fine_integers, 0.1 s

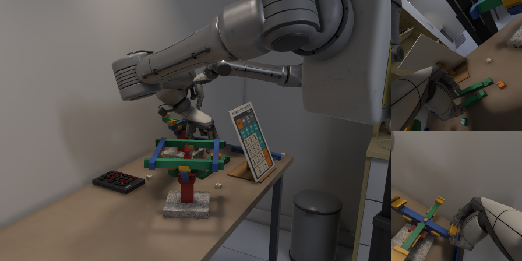R 747 -113 948, -1 6 -100, 96 29 1, 19, tips 15 31 135, 27 65 136, 7 67 135, -11 46 60. L 578 -11 858, 10 -17 -98, 83 56 -1, 25, tips 15 -30 134, 25 -72 136, 7 -71 135, -11 -44 72. Base. Camera -316 814 1288, 72 -64 -29, -66 -75 0
74684,-11311,94754,-18498,-24842,-731,1896,1526,3086,13473,2676,6518,13615,689,6687,13521,-1066,4618,6015,57822,-1050,85751,13857,26264,-1494,2517,1518,-2995,13404,2548,-7161,13597,686,-7103,13528,-1113,-4375,7164,0,0,0

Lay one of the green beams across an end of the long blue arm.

74676,-11331,94763,-18495,-24844,-727,456,1625,4786,12985,2400,5549,13301,647,6011,13266,-1063,4583,6025,57766,-2799,83246,15188,25446,-1650,2524,1557,-3001,13349,2544,-7157,13598,607,-7154,13509,-1115,-4375,7174,-5,2,1
